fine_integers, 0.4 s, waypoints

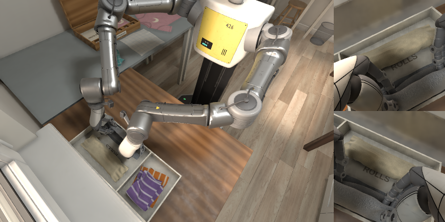R 736 -141 58, -42 23 -87, 90 0 -44, 7, tips 17 40 134, 24 63 135, 7 64 134, -11 59 132. L 736 -14 56, -43 -23 -88, -90 0 44, 7, tips 17 -39 134, 25 -61 135, 7 -63 135, -11 -58 132. Base. Camera 891 264 774, -46 -32 -83, -63 77 6
73625,-14134,5764,-19289,-18214,2117,657,1694,4048,13358,2431,6279,13499,680,6371,13439,-1122,5926,13161,73621,-1391,5601,19249,-18277,-2144,670,1664,-3903,13422,2508,-6079,13525,691,-6307,13498,-1115,-5755,13191,0,0,0

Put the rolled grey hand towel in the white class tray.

74695,-14084,5998,-19288,-18210,2127,0,1805,5702,12736,2303,5381,13169,659,6049,13325,-1119,5929,13089,74647,-1320,5797,19237,-18274,-2153,0,1870,-5835,12714,2290,-5153,13110,657,-5783,13302,-1114,-5672,13166,-21,22,0
